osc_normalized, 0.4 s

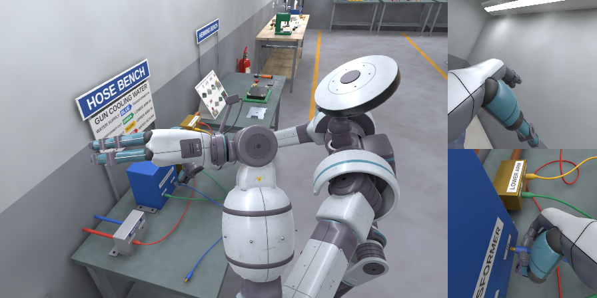R 822 -126 47, 57 29 -77, -10 -91 -41, 2, tips 24 41 133, 27 71 135, 9 56 78. L 569 493 754, 95 -16 -28, -27 -87 -41, 119, tips 21 14 152, 30 -130 154, 6 -130 154. Base. Camera 255 886 1058, 23 -79 -57, -97 -26 -4

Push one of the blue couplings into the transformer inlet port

[0.018, 0.000, 0.000, 0.000, 0.000, 0.000, 1.00, 0.000, 0.000, 0.000, 0.000, 0.000, 0.000, 0.000, 0.000, 0.000, 0.000, 0.000, 0.000, 0.000, 0.000, 0.000, -1.00, 0.000, 0.000, 0.000, 0.000, 0.000, 0.000, 0.000, 0.000, 0.000, 0.000, 0.000, 0.000]
